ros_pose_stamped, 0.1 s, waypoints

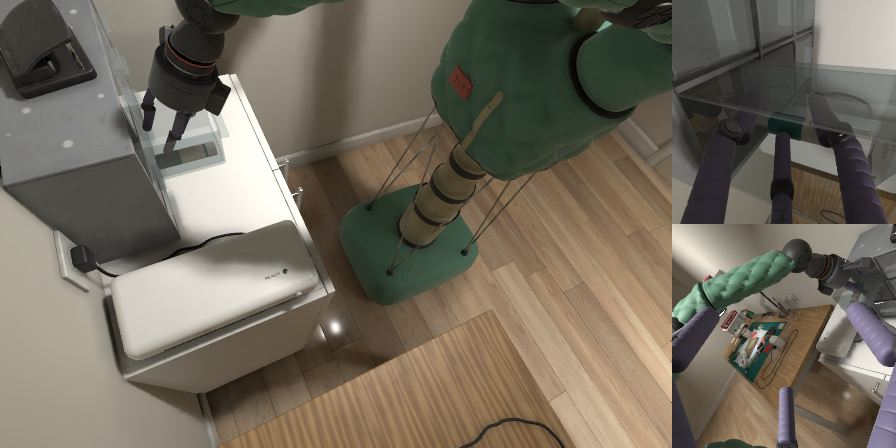R 443 -282 515, 67 74 -7, 71 -67 -23, 102. L 789 -65 251, 41 -6 -91, -84 -42 -35, 44. Camera 774 385 767, -30 -35 -89, -90 42 14
right_pose: {position: {x: 0.4427, y: -0.2821, z: 0.5153}, orientation: {x: -0.700, y: -0.214, z: -0.587, w: 0.346}}
right_gripper: {position: 0.1019}
left_pose: {position: {x: 0.7894, y: -0.0652, z: 0.2505}, orientation: {x: -0.820, y: 0.531, z: -0.193, w: 0.089}}
left_gripper: {position: 0.0443}

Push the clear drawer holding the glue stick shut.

right_pose: {position: {x: 0.4425, y: -0.2816, z: 0.5154}, orientation: {x: -0.700, y: -0.214, z: -0.588, w: 0.346}}
left_pose: {position: {x: 0.7851, y: -0.0658, z: 0.2642}, orientation: {x: -0.819, y: 0.530, z: -0.199, w: 0.091}}
